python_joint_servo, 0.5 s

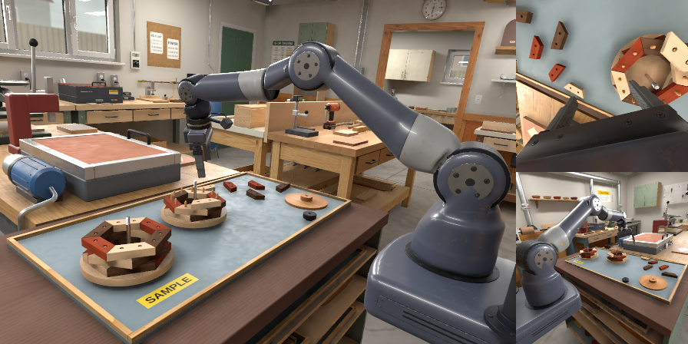R joints -8 67 31 -15 82 -26, 719 39 1022, 6 -26 -97, -59 77 -24, 97. Torso joints 585. Base. Camera -12 725 1286, 59 -76 -27, -78 -63 7
arm.servo_j([-0.147, 1.163, 0.537, -0.267, 1.423, -0.461])
arm.gripper.move(0.097)
torso.move(0.585)
base.move(0.000, 0.000, 0.000)

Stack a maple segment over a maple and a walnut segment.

arm.servo_j([-0.029, 1.266, 0.420, -0.168, 1.257, -0.247])
